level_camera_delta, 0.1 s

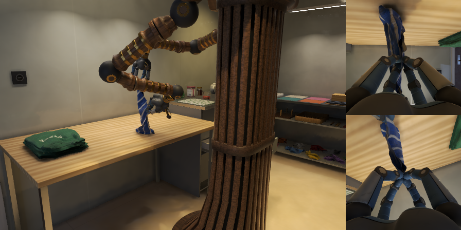R -237 154 1691, -24 94 23, -89 -31 34, 1, tips 0 -13 173, 11 1 172, 0 8 171, -8 -2 171. L -159 329 1592, -65 51 56, -19 61 -77, 0, tips 0 7 181, 14 -5 181, 2 -11 182, -11 1 184. Base. Camera 1319, 0 22 98, 100 0 0

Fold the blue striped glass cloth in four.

R496500503501489496499t500519486i471499478m500474480r526503480 L507488496497500497500t500464472i449505457m498553454r559499453 B500500500
